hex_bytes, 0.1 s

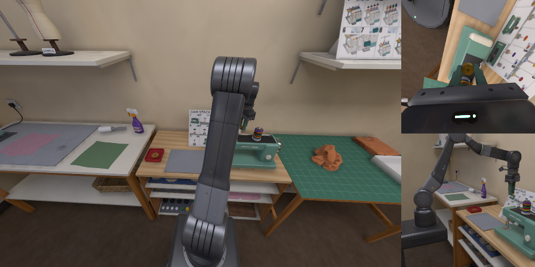R 245 458 652, 0 100 0, -39 0 92, 28. Base. Camera 776, 0 62 79, 100 0 0

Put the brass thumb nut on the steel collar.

72D7B47D77FF80B715FFF800800800
